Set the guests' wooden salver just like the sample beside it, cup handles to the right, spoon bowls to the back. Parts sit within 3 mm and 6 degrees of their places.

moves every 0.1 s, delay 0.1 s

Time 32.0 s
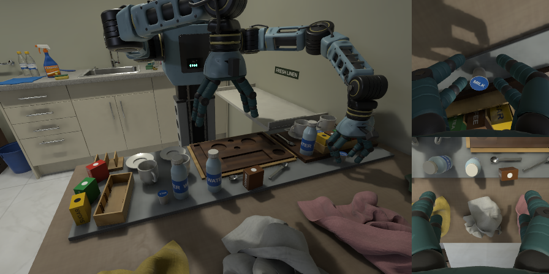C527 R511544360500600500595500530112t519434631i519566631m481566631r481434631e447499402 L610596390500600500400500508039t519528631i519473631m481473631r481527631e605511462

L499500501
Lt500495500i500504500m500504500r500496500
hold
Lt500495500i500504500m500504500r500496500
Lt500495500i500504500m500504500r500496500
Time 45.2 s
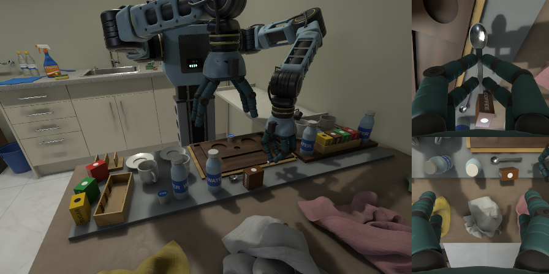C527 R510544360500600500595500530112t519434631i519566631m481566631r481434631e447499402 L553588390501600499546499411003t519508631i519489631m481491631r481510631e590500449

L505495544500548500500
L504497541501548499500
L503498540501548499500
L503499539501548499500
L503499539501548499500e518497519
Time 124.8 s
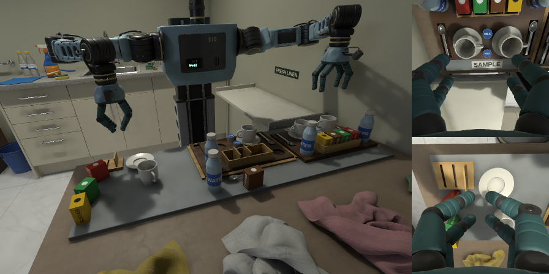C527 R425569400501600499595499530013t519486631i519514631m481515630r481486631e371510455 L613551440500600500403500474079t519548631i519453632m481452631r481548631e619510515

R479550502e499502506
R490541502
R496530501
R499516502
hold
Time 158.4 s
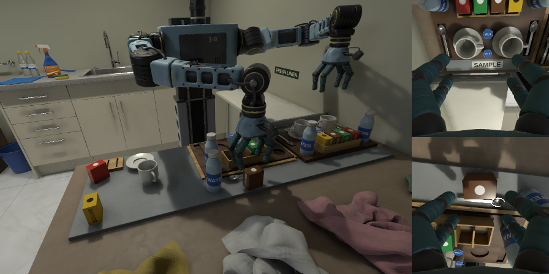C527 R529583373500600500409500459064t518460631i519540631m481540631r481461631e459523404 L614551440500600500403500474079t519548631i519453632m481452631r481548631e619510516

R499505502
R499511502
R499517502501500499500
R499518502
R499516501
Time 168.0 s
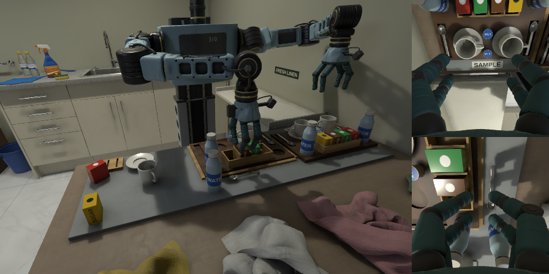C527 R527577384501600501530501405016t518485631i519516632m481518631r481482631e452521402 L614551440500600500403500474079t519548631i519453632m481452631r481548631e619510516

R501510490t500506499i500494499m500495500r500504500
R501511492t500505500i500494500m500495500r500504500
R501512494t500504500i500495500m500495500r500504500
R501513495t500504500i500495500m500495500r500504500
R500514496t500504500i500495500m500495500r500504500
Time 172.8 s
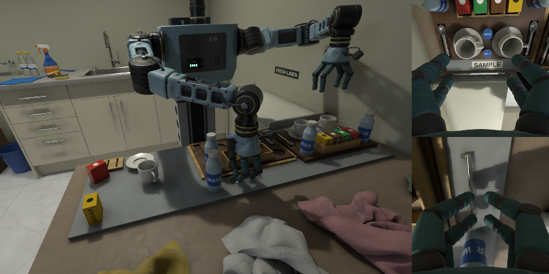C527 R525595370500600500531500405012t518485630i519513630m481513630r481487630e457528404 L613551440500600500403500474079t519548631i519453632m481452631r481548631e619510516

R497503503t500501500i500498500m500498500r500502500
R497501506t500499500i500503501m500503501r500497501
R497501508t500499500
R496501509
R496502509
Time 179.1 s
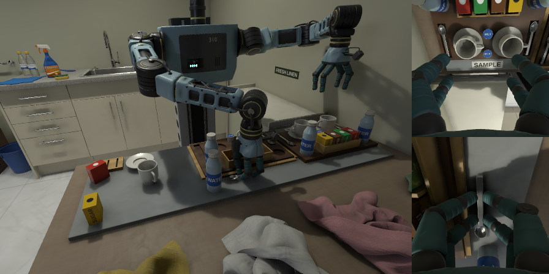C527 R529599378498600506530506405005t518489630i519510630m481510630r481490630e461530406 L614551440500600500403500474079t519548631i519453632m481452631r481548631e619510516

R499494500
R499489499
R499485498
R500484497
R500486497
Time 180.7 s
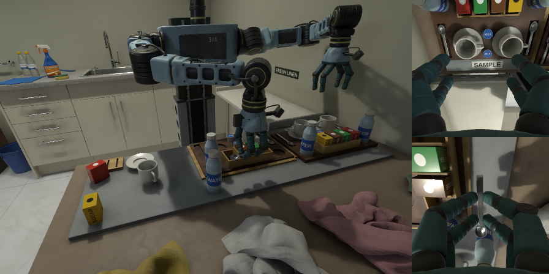C527 R529574377498600505534506406005t518490630i519510630m481510630r481490630e458518403 L614551440500600500403500474079t519548631i519453632m481452631r481548631e619510516

R479456522499472499500
R470474533499466499500
R461489542499460500500
R457496547499455500500e452500498
R456500549499452500500e453500501
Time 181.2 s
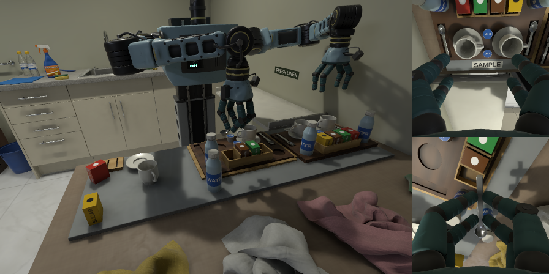C527 R516562390498600501576502435005t518490630i519510630m481510630r481490630e441514400 L613551440500600500403500474079t519548631i519453632m481452631r481548631e619510516

R456501549500451501500
R455501550500451501500
R456502549500453502500
R461511543500458502500
R469524535500465502500
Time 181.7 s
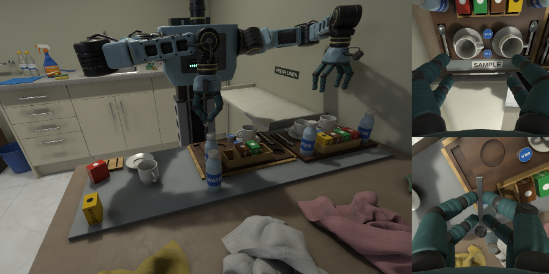C527 R497563410498600497600502500005t518490630i519510630m481510630r481490630e423515402 L613551440500600500403500474079t519548631i519453632m481452631r481548631e619510516

R480544523501473502500
R488559513501480501500
R494564506501487501500e496524504
R497558503
R498545502
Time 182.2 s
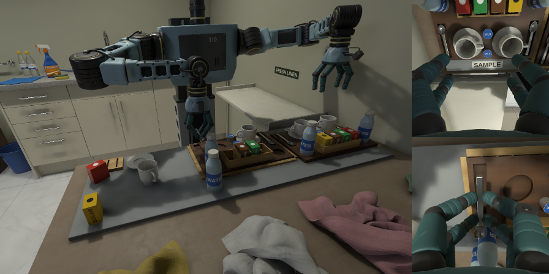C527 R492586415497600497596504528004t518490630i519510630m481510630r481490630e418524404 L614551440500600500403500474079t519548631i519453632m481452631r481548631e619510516

R499531502
R499517501
hold
hold
hold
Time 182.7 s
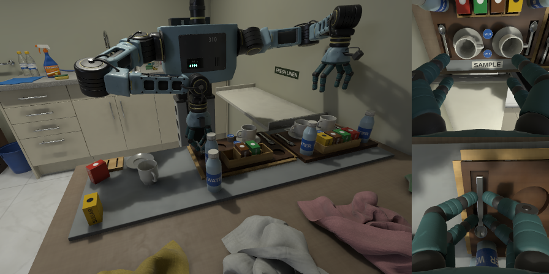C527 R492594415497600497596504529004t518490630i519510630m481510630r481490630e419528405 L614551440500600500403500474079t519548631i519453632m481452631r481548631e619510516

hold
R498500501500500499500
R498501500500500498500
R498503500
R498504500
R498504500
R499504500t500502499i500496498m500495497r500506497
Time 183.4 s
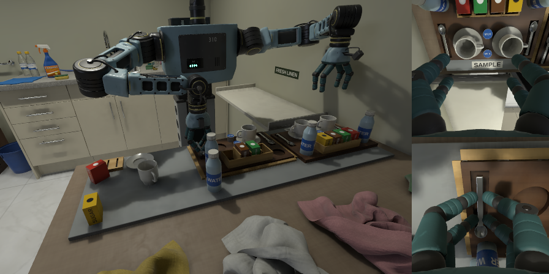C527 R491596415499600498596502529004t518490630i519510630m481510630r481490630e417529405 L613551440500600500403500474079t519548631i519453632m481452631r481548631e619510516

R499503501t500501499i500499499m500498499r500502499
Rt500499500i500501500m500501500r500499500
Rt500497500i500503500m500503500r500496500
Rt500497500i500503500m500503500
hold
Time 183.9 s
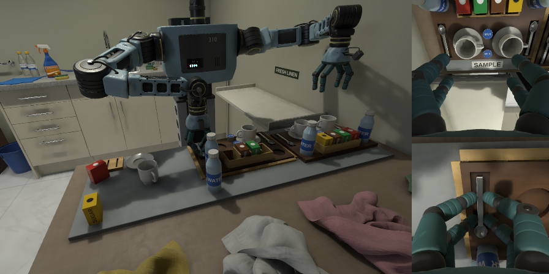C527 R491596415499600497596502529008t518488630i519511630m481512630r481488630e417529405 L613551440500600500403500474079t519548631i519453632m481452631r481548631e619510516

R499499500
R499492500i500503501
R496482499500499500500t500494500i500509501m500507500r500493500
R486470495500496500500t500481501i500520501m500520501r500480501
R473462490500493500500t500476501i500525501m500525501r500475501
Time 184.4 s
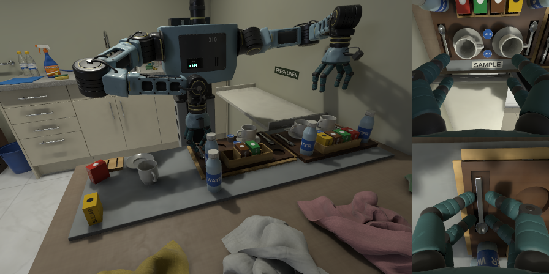C527 R491593415498600497596502529018t518483630i519517630m481517630r481483630e415527405 L614551440500600500403500474079t519548631i519453632m481452631r481548631e619510516

R456462482500489500500t500481501
R442467477501486500500
R432475473501484500500
R427482471501482501500
R425488469501481501500
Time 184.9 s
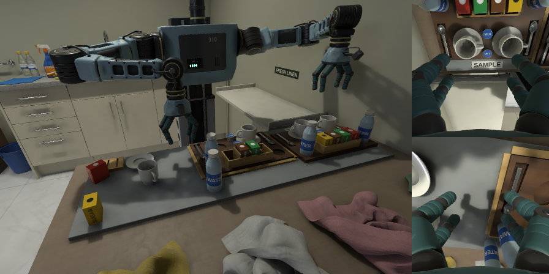C527 R470579405500600498589501546063t518461631i519539631m481539631r481461631e392518418 L613551440500600500403500474079t519548631i519453632m481452631r481548631e619510516

R425491469501480501500
R424494469501480501500
R424497469501481501500
R425500470500482501500
R428503471500485501500
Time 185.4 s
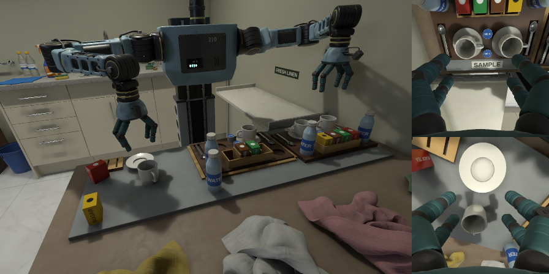C527 R439576390500600500572500570063t518461631i519540631m481540631r481461631e377515438 L613551440500600500403500474079t519548631i519453632m481452631r481548631e619510516

R438508476500488501500
R450513480500491501500
R468516487500494501500
R482517494
R493513498
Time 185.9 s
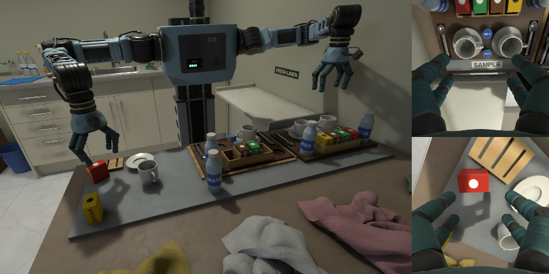C527 R417580380500600501560499580063t518461631i519540631m481540631r481461631e375514442 L613551440500600500403500474079t519548631i519453632m481452631r481548631e619510515

hold
R500502501499500500500
hold
hold
R500505501
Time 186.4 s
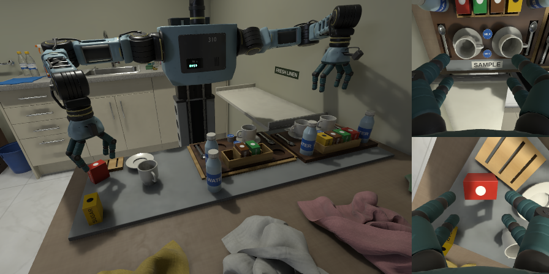C527 R416583379500600500560500580063t518461631i519540631m481540631r481461631e375514442 L613551440500600500403500474079t519548631i519453632m481452631r481548631e619510515

R500511501
R501516501
R500518501
R500516501
R500513501
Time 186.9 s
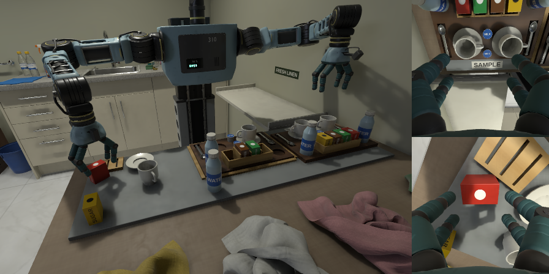C527 R416588379500600500560500580063t518461631i519540631m481540631r481461631e375515441 L613551440500600500403500474079t519548631i519453632m481452631r481548631e619510515

hold
R500503501
hold
Rt500506500i500495500m500494500r500506500
Rt500510500m500490500r500510500
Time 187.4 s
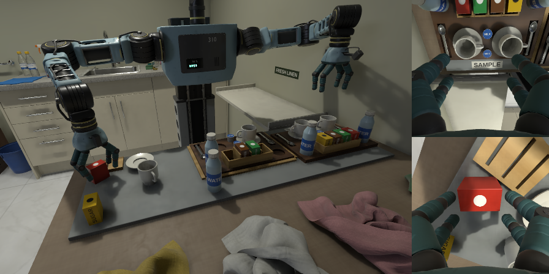C527 R416591379500600500560500580063t518461631i519540631m481539631r481461631e376516441 L613551440500600500403500474079t519548631i519453632m481452631r481548631e619510515

Rt500505500i500495500m500495500r500505500
Rt500505500i500495500m500495500r500505500
Ri500495500m500497500r500503500
Rt500501500i500499500m500499500r500501500
Rt500503499i500495499m500495499r500505499
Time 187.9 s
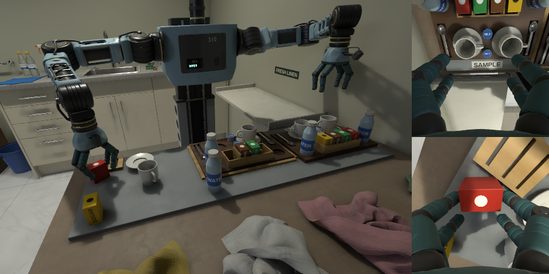C527 R416591379500600500560500580048t518469631i519533631m481531631r481469631e376515441 L613551440500600500403500474079t519548631i519453632m481452631r481548631e619510515

Rt500505499i500492499m500492499r500508499
R500499501
R500497501t500507499i500490499m500493499r500507499
R500494501t500506499i500492499m500497499r500503499
R500489501t500505500i500494500m500501500r500500499
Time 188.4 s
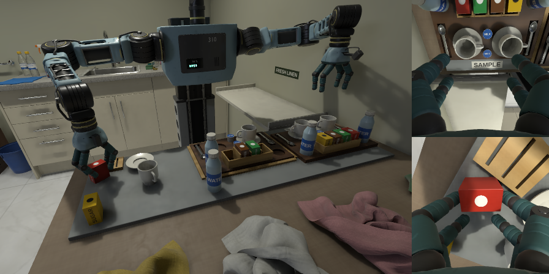C527 R416590379500600500560500580046t518470631i519532631m481523630r481477630e375515441 L613551440500600500403500474079t519548631i519453632m481452631r481548631e619510515

R500486501t500503500i500495500r500497501
R500485501i500496500m500504501r500496501
R500486501t500502500
Ri500497499m500503500r500497500
R499495500m500502500
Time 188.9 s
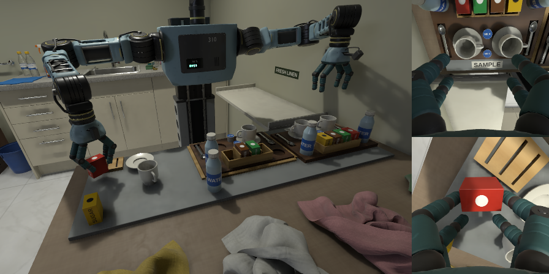C527 R417585379500600500560500580047t518470631i519533632m481526631r481474631e375515442 L613551440500600500403500474079t519548631i519453632m481452631r481548631e619510515

Rm500502500
Rt500502499r500499500
Ri500497500
hold
Ri500496500m500499500
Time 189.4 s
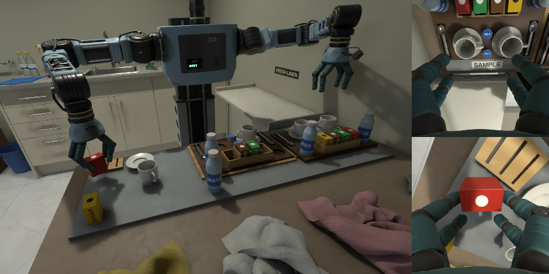C527 R416585379500600500560500580047t518470631i519533631m481528631r481472631e375515442 L613551440501600500403500474079t519548631i519453632m481452631r481548631e619510515

R501500501t500503500i500493499m500497500r500502500
Rt500504500r500503500
hold
Rt500503500i500495500r500501500
Ri500496499m500501500r500499500
Rm500502500r500498500
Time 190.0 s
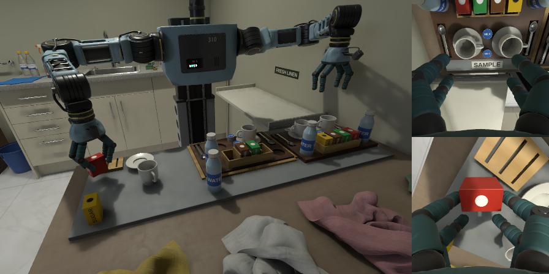C527 R417585379500600500560500580047t518470631i519533631m481525631r481475631e375515442 L613551440500600500403500474079t519548631i519453632m481452631r481548631e619510515

R500499501t500502499i500497499
R501493501m500502500r500498500
R502482502500499500500i500497500
R510467503500497500500
R522453504500494500500t500503500i500495500m500499500r500501500
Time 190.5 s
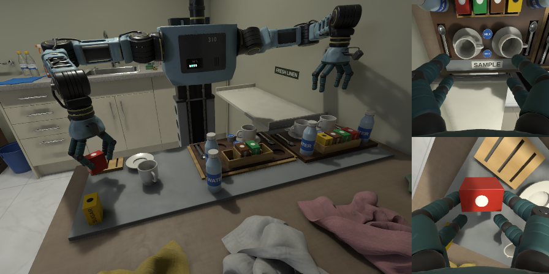C527 R418580380500600500559500581047t518470631i519533631m481527631r481472631e375514442 L613551440501600500403500474079t519548631i519453632m481452631r481548631e619510515

R537448506500491500500i500493499m500497500r500503500
R553450508500489500500t500504500e511497474
R566457510500487500500i500494499m500499500e518494463 Le500498500
R574465512501486500500t500503500i500496500m500501500r500499500e526494455
R578474512501485500500e533492450
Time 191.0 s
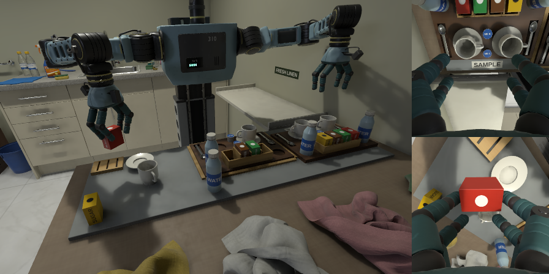C527 R440560383500600499545501589046t518470631i519532631m481525631r481475631e381512431 L613551440501600500403501474079t519548631i519453632m481452631r481548631e619509515

R580480513501484500500t500502499i500497499m500502500r500498500
R582485513501483500500i500497499m500502500r500498500
R583489514500483499500
R583493514500483499500t500502500i500497500
R583495514500482499500t500503500i500494500m500499500r500501500e566495460
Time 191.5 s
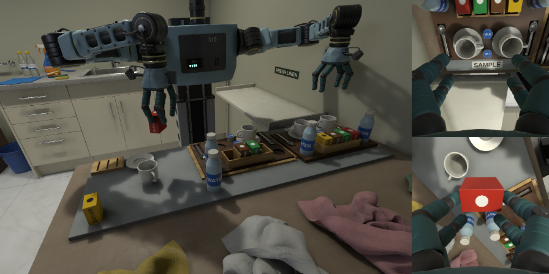C527 R475553390499600500521500598047t518470631i519533631m481528631r481473631e403509410 L613551440501600500403501474079t519548631i519453632m481452631r481548631e619510515

R583497514501482499500i500493500m500497500r500503500e572494466
R584499514501482499500t500504500e576494473
R583502514500483499500i500495499m500499500r500501500e577496481
R583504514500484499500t500503500i500496499m500501500r500499500e579498489
R583508513500484498500r500498500e578500497
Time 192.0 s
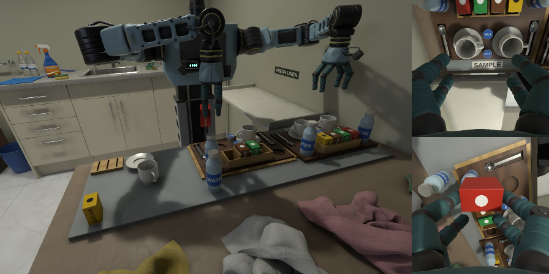C527 R511553397498600501496499600047t518470631i519533631m481525631r481475631e436507400 L614551440501600500403501474079t519548631i519453632m481452631r481548631e619510516

R582512513500485498500t500502499i500497499m500502500
R579520513500486498500r500498500
R574529513499487498500i500497500m500502500
R562538511499489498500t500501500
R545544508499491498500t500502500i500495500m500499500r500501500
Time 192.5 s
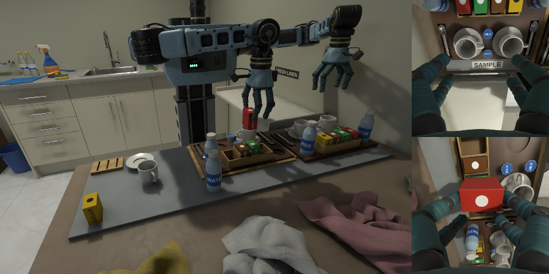C527 R544562403498600502475498597047t518470631i519533631m481528631r481472631e468511407 L614551440500600500403500474079t519548631i519453632m481452631r481548631e619510516

R527542505t500503500i500493499m500498500r500502500
R512535502499497499500t500504500m500497500r500503500
R504524501
Ri500495500m500499500r500501500
Rt500503499i500496499m500501500r500499500
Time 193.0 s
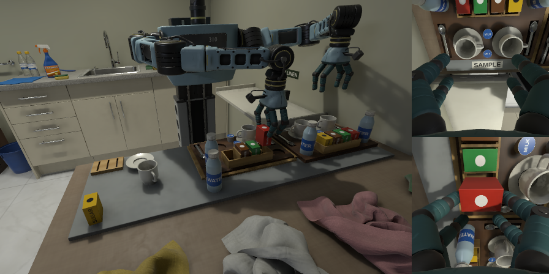C527 R551576405498600501470498595046t518470631i519532631m481525631r481475631e475518411 L613551440500600500403500474079t519548631i519453632m481452631r481548631e619510515

Ri500497499m500502500r500498500
Rt500502499
Ri500497500m500502500r500498500
Rt500501500
Rt500502500i500496500
R498499500t500503500i500494500m500498500r500501500
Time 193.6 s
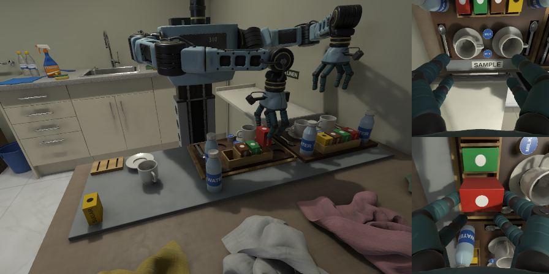C527 R551576405499600501470499595047t518470631i519533631m481528631r481473631e475518411 L614551440500600500403500474079t519548631i519453632m481452631r481548631e619510516

R497499500i500493499r500503500
Rt500504500
R498499501t500503500i500495499r500501500
Ri500496500m500501500r500499500
Rr500498500
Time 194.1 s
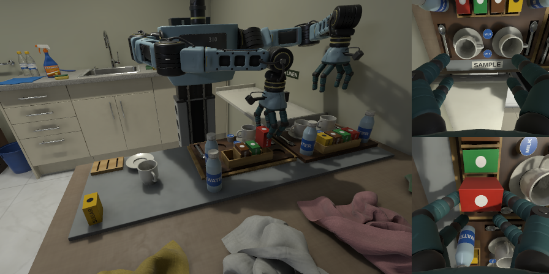C527 R551576405499600501470499595047t518470631i519532631m481526631r481475631e475518411 L614551440500600500403500474079t519548631i519453632m481452631r481548631e619510516

Rt500502499i500497499m500502500r500498500
R499500501i500497499r500498500
R499501502499499500500
R499505502i500497500e500498501
R498508501t500503500i500494500m500498500r500502500
R498511501t500504500i500493500m500497500r500504500
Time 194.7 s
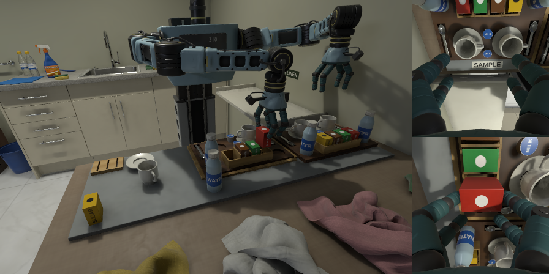C527 R551577405499600500469499595047t518470631i519533631m481527631r481472631e475517411 L614551440500600500403500474079t519548631i519453632m481452631r481548631e619510515

R498512501t500505500i500493499m500496500
R499512501t500504500i500494499m500498500r500502500
R499511501i500495499m500501500r500499500
R499507501t500502499i500496499r500498500
Ri500497499m500503500r500497500
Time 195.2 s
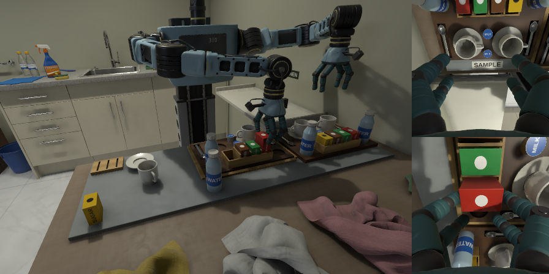C527 R551583405499600500469499595046t518470631i519532631m481525631r481475631e475520411 L614551440500600500403500474079t519548631i519453632m481452631r481548631e619510515

hold
Rt500502500i500497500m500502500r500498500
hold
R498500500t500503500i500495500m500499500r500501500
R498504500
R499508501
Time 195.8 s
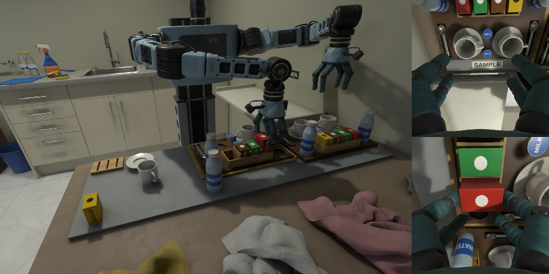C527 R551584405499600500469499595047t518470631i519533631m481527631r481473631e475520411 L614551440500600500403500474079t519548631i519453632m481452631r481548631e619510515

R499511501i500496499
R499512501t500502500m500501500r500499500
R499510501i500497499
R498508501t500501500i500498500
Rt500501500i500499500r500501500
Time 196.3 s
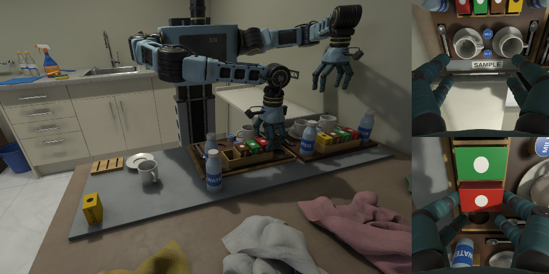C527 R551588405499600500469499595047t518470631i519533631m481527631r481473631e475523412 L614551440500600500403500474079t519548631i519453632m481452631r481548631e619510515

Rt500499500i500501500r500499500
Rt500497500i500503500m500503500r500497500
Rt500495500i500505500m500505500r500495500
Rt500493499i500508500m500510500r500490500
Ri500503500
Rt500497500
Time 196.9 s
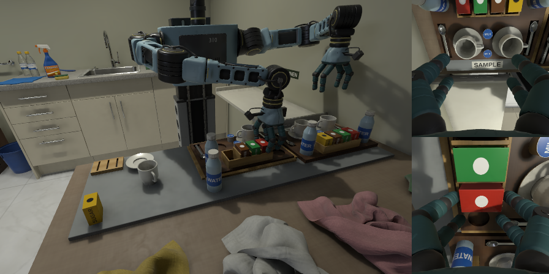C527 R551589405499600500469499595059t518464631i519539631m481533631r481467631e475523412 L614551440500600500403500474079t519548631i519453632m481452631r481548631e619510515

R499498501
R499491501i500499500
R498482501500501500500
R493473503500504500500
R486469506500509500500t500505500i500495500m500495501r500505501
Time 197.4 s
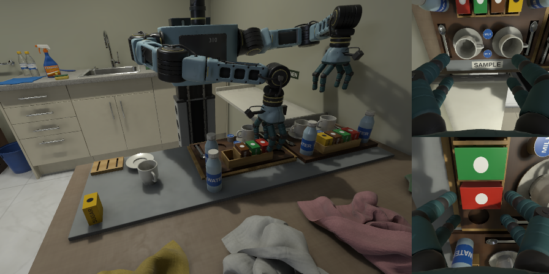C527 R550585405499600500470499595061t518462631i519539631m481537631r481463631e474521411 L614551440500600500403500474079t519548631i519453632m481452631r481548631e619510515

R474473510500515499500
R463480514500520500500t500505500i500495500m500495500r500505500e465490484
R456487517500525500500t500505500i500495500m500495500r500505500e458492484
R453492519500529500500t500505500i500495500m500495500r500505500e456493486
R452497519501532500500t500505500i500495500m500495500r500505500 Le499500499
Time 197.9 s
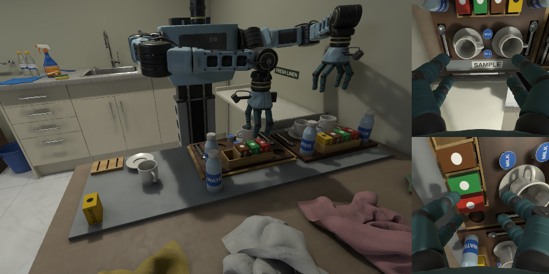C527 R538576409500600499496501600048t518468631i519533631m481531631r481469631e459516403 L613551440500600500403500474079t519548631i519453632m481452631r481548631e619510515

R452499519501534501500t500505500i500495500m500495500r500505500e457499492
R452500519501535501500t500505500i500495500m500495500r500505500
R452502519501536501500t500505500i500495500m500495500r500505500
R452503519501536500500t500505500i500495500m500495500r500505500
R452504519501536500500t500505500i500495500m500495500r500505500
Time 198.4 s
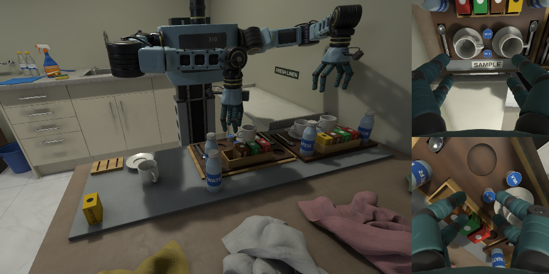C527 R517576416500600499546500589034t518476631i519526631m481524631r481476631e440516400 L614551440500600500403500474079t519548631i519453632m481452631r481548631e619510516

R453507519501535500500t500505500i500495500m500495500r500505500
R453509519501534501500t500505500i500495500m500495500r500505500
R454513518501532501500t500505500i500495500m500495500r500505500
R457518517500529501500t500505500i500495500m500495500r500505500
R462526515500526501500t500505500i500495500m500495500r500505500
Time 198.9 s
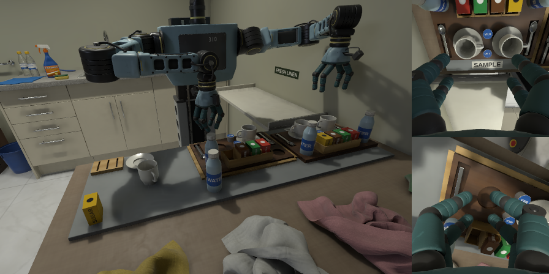C527 R497579423501600500583500556019t518484631i519519631m481517631r481483631e422519402 L614551440500600500403500474079t519548631i519453632m481452631r481548631e619510516

R470531513501522500500t500505500i500495500m500495500r500505500
R481530508501515500500t500505500i500495500m500495500r500505500
R490524504500508500500t500505500i500495500m500495500r500505500e494508504
R496515502t500505500i500495500m500495500r500505500
Rt500505500i500495500m500495500r500505500
